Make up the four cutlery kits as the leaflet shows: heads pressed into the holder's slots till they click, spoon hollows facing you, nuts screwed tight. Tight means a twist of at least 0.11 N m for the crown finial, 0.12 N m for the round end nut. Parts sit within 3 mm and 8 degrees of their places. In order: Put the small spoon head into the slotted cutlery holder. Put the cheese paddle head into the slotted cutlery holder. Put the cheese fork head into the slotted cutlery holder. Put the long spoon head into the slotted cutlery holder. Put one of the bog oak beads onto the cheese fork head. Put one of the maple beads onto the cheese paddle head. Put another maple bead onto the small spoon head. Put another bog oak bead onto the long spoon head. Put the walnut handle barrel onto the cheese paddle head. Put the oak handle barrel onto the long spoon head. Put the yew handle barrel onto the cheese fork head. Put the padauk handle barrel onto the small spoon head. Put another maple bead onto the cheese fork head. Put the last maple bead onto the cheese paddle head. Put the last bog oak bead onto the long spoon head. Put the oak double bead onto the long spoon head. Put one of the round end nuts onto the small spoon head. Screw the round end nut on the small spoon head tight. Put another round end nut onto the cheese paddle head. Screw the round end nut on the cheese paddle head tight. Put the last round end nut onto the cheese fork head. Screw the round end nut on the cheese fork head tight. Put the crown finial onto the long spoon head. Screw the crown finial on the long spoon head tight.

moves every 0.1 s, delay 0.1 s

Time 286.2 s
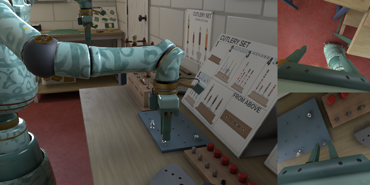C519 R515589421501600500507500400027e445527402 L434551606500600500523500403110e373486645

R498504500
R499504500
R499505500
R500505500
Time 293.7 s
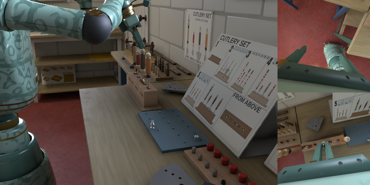C519 R501544520542590511524501403011e468516445 L434551606500600500523500403110e373486645

R499502499
R500501499
R500500500
hold
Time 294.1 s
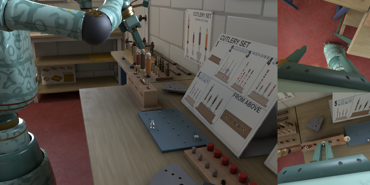C519 R501544520542590511524501403011e467517445 L434551606500600500523500403110e373486645

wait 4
R500501500
R501501500
R501502500499500502500
R501502500499500505500
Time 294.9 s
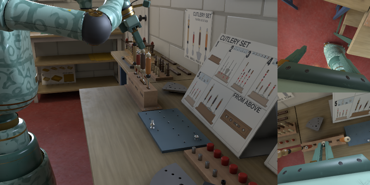C519 R501544520541590511524501403011e467516445 L434551606500600500523500403110e373486645

R500503500498500511500
R500503500496500516500
R500503500495500518500
R500503500496500518500
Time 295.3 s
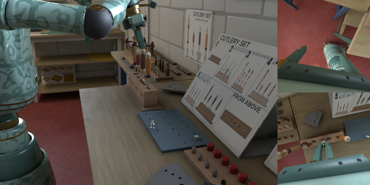C519 R501544520525597506524500403011e468513448 L433551606500600500523500403110e373486645

R500504500497500517500
R500504500497500515500
R500504500498500509500
R500504500499500503500
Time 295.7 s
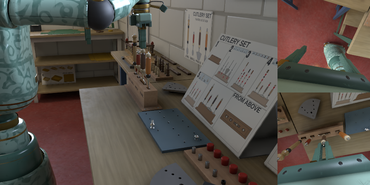C519 R501544520502600501524501403011e469507455 L433551606500600500523500403110e373486645

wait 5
R500503500
R500502499
R500501499
R500500500
R500499500
R499498500
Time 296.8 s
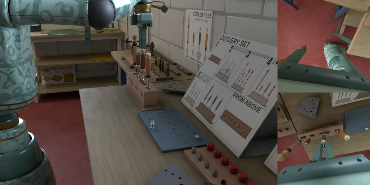C519 R501544520501600501524501403011e469507456 L434551606500600500523500403110e373486645

R499497500
R500497499
R500497499
R500497500
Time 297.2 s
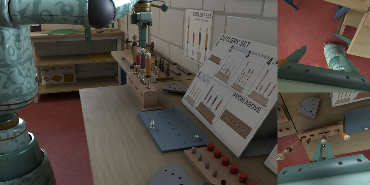C519 R501543520501600501524501403011e469506456 L434551606500600500523500403110e373486645

R499497500
R499498500
hold
hold
R498499500501500496500
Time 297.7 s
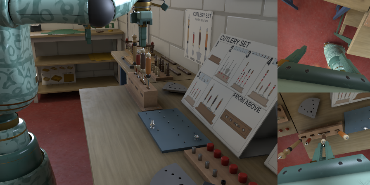C519 R501542520501600501524501403011e469505456 L434551606500600500523500403110e373486645

R497498499502500492500
R496498498502500488500
R495498498503500486500
R494497498504500484500
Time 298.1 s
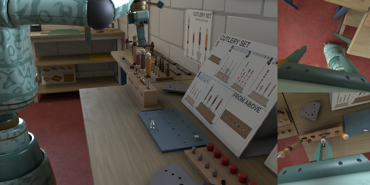C519 R500542520512599503524500403011e469507452 L434551606500600500523500403110e373486645

R494497499503500485500
R495497499503500487500
R497498499502500490500
R497498499501500494500
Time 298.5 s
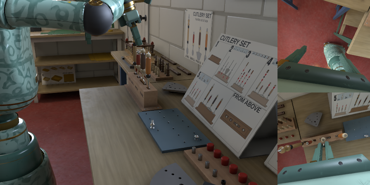C519 R498540519536593509524501403011e468511444 L434551606500600500523500403110e373486645

R498498499501500496500
R499499500501500497500
hold
hold
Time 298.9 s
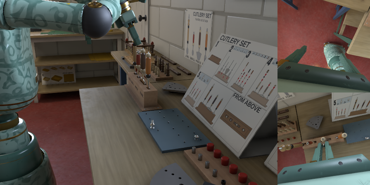C519 R497540519541591511524501403011e468511443 L434551606500600500523500403110e373486645

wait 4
R500500500
R502501500
R504502501e500505504
R505502501e500506504
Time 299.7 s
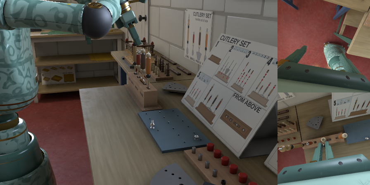C519 R498540519541591511524501403011e468512443 L434551606500600500523500403110e373486645

R504502501
R504502501
R504502500
R504502500
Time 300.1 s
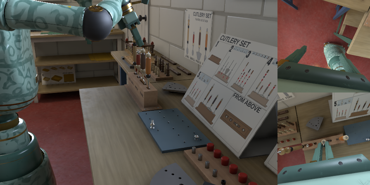C519 R500541520541591511524501403011e468514445 L434551606500600500523500403110e373486645

R503502501
R501502501
R499502500
R499502499
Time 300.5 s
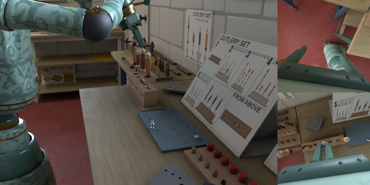C519 R502543520541591511524501403011e468515445 L434551606500600500523500403110e373486645

R500502499
R500502500
hold
R499501500
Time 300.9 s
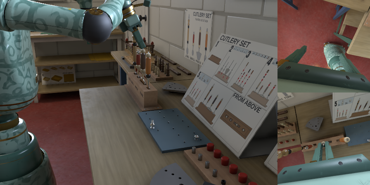C519 R502544520541591511524501403011e468516445 L434551606500600500523500403110e373486645

R499502500
R500502500
R500500500
R500501500
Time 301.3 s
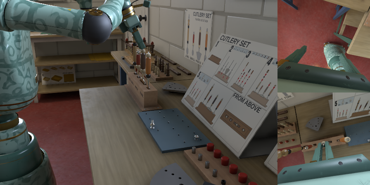C519 R501544520541590511524501403011e468516445 L434551606500600500523500403110e373486645

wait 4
R501502500
hold
R501503500499500502500
R501503500499500505500
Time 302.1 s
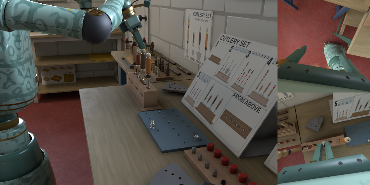C519 R502544520541590511524501403011e468516445 L433551606500600500523500403110e373486645

R500504500498500510500
R500504500496500516500
R500504500496500518500
R500504500496500518500
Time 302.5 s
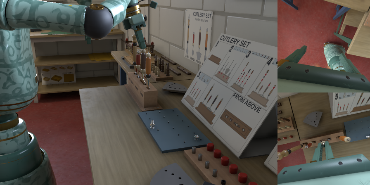C519 R502544520525597506524500403011e468513448 L433551606500600500523500403110e373486645

R500504499496500517500
R500505500497500515500
R500505500498500510500
hold
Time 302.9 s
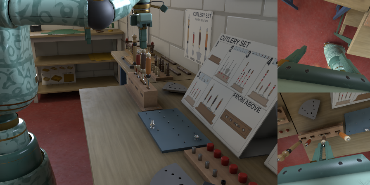C519 R502544520502600501523501403011e469507455 L433551606500600500523500403110e373486645

hold
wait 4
R499504499
R499503499
R500502500
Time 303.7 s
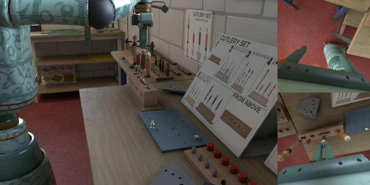C519 R502544520501600501523501403011e469507456 L433551606500600500523500403110e373486645

R500501500
R499500500
R499499500
R500498500
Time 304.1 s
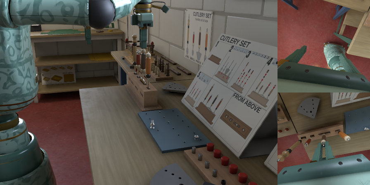C519 R502544520500600501523501403011e469506456 L434551606500600500523500403110e373486645

R500497499
R499497499
R499497500
R500497500
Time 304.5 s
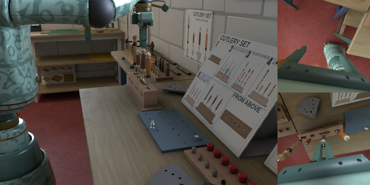C519 R502543520500600501524501403011e469506456 L434551606500600500523500403110e373486645

hold
hold
hold
R498499499501500496500
R496498499502500491500
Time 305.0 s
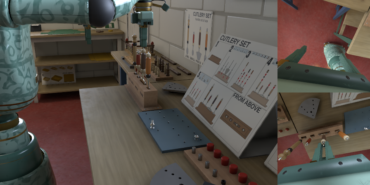C519 R502543520500600501524501403011e469505457 L434551606500600500523500403110e373486645

R495498499502500488500
R495498498503500486500
R495497498504500484500
R494496498503500484500
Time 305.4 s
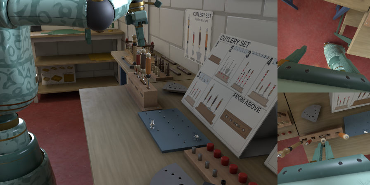C519 R500542520518598505524500403011e469508450 L434551606500600500523500403110e373486645

R494496499503500487500
R496497500502500490500
R498499499501500493500
R498499499501500496500
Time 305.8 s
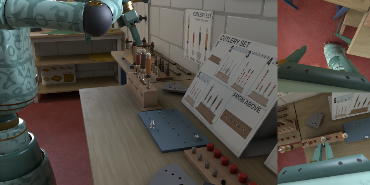C519 R498540519538592510524500403011e468510444 L434551606500600500523500403110e373486645

R498499500501500498500
hold
hold
hold
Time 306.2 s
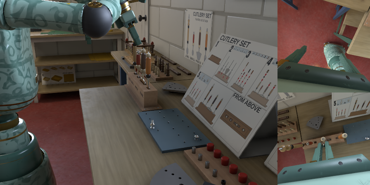C519 R498540519541590511524501403011e468511443 L434551606500600500523500403110e373486645

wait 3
R501500500
R503501500
R504502500
R505502501
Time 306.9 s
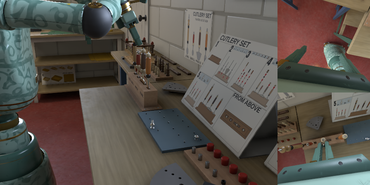C519 R499540519541590511524501403011e468511444 L434551606500600500523500403110e373486645

R505501501500500499500e500505504
R504501501e499507502
R504502501
R504502500
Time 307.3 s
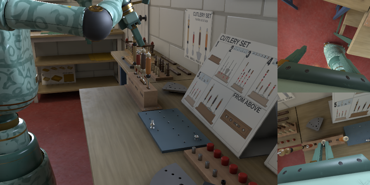C519 R501541520542590511524500403011e468514445 L434551606500600500523500403110e373486645

R503502500
R501502500
R500502500
hold
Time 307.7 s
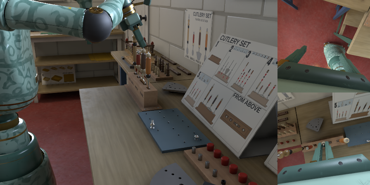C519 R502542520542590511524500403011e468515445 L434551606500600500523500403110e373486645

R499501500
R499502500
hold
R500501500
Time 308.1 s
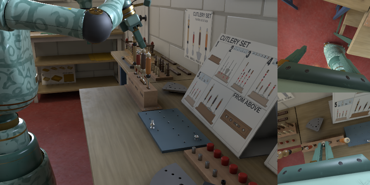C519 R502543520542590511524500403011e468515445 L434551606500600500523500403110e373486645

R500501500
R500501500
R499501500
R499502500
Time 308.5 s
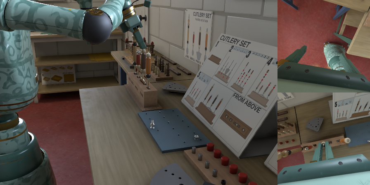C519 R502544520542590511524500403011e468516445 L434551606500600500523500403110e373486645

hold
R500500500
hold
hold
